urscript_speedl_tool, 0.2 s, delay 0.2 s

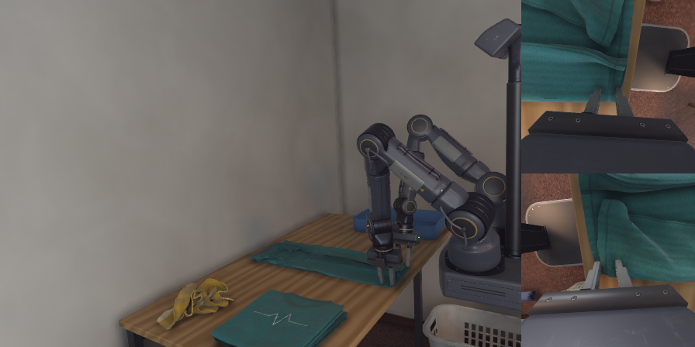R 512 626 1530, -10 99 -13, -80 0 60, 27. L 402 626 1377, 11 98 14, 80 0 -60, 26. Base. Camera 1404, -1 15 99, 100 8 0

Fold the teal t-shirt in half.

speedl(in_tool([-0.001, 0.011, 0.000, 0.00, 0.00, 0.00]), a=5) # right
rq_move(214) # right
speedl(in_tool([0.001, -0.011, -0.002, -0.02, -0.01, -0.01]), a=5) # left
rq_move(213) # left
set_base([0.000, 0.000, 0.00])
